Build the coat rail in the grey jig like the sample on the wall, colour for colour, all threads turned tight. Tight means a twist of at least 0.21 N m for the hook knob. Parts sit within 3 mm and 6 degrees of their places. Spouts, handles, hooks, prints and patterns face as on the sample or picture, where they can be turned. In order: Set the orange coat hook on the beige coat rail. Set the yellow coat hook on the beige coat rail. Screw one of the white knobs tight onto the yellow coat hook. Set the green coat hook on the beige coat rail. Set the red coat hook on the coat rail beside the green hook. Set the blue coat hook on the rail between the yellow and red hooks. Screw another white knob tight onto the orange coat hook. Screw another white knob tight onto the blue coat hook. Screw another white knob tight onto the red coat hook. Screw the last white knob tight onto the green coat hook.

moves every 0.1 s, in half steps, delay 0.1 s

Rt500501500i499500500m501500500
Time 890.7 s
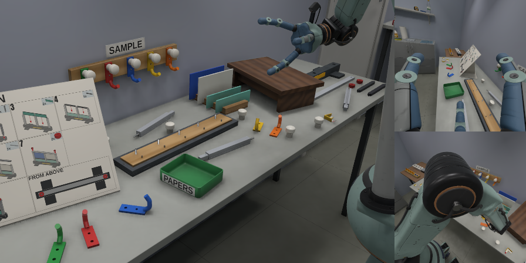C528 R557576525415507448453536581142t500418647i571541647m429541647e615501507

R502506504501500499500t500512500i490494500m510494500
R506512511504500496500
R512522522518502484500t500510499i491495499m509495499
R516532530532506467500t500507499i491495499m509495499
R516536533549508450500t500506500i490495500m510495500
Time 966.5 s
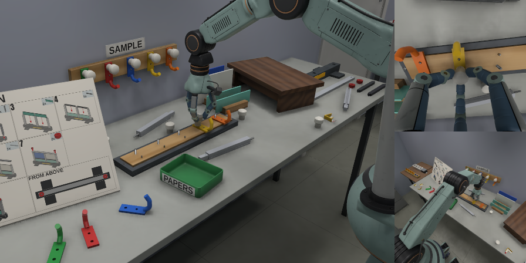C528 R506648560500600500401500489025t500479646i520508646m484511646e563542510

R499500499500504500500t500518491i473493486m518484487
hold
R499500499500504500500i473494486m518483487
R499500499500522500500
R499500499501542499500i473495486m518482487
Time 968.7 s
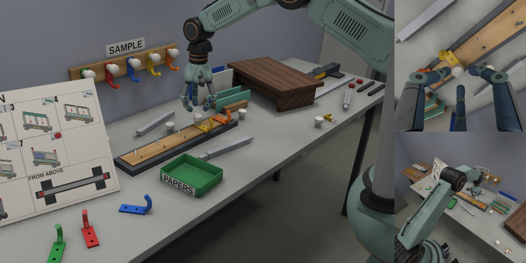C528 R504636556500600500407500537041t500471646i525513646m476515646e564535507

R460484404500504506500i500501500
R455492389502506510500
R455496383502508515500
R456496385501510520500
R458494386500512521500
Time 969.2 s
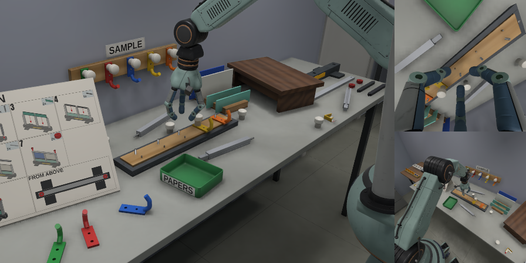C528 R493633527490599502410490542041t500471646i525514646m476515646e562523493

R455494386500514524500
R455496386500514524500
R455496383500512521500
R455496386499508518500
R455496386501506514500
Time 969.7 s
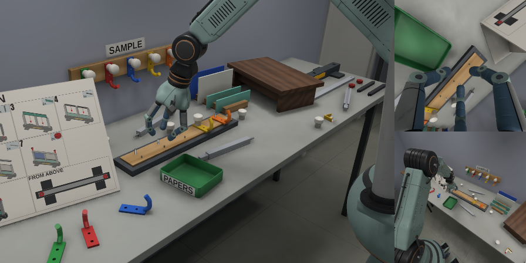C528 R480631496470595505419472552041t500471646i525514646m476515646e562514479

R460496399500504508500
R463496413499502504500
R474498439497502503500
R486500462
R494500483
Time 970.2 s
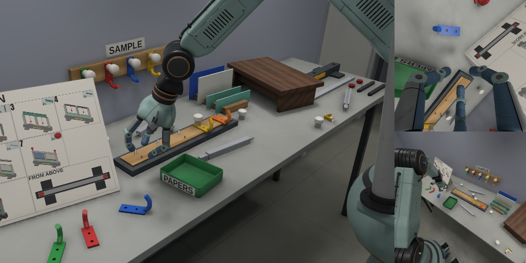C528 R471630473465593505423468555041t500471646i525514646m476515646e558513466

hold
hold
B501500501
B508502507
B522506519
R497502503500500500500 B537511531
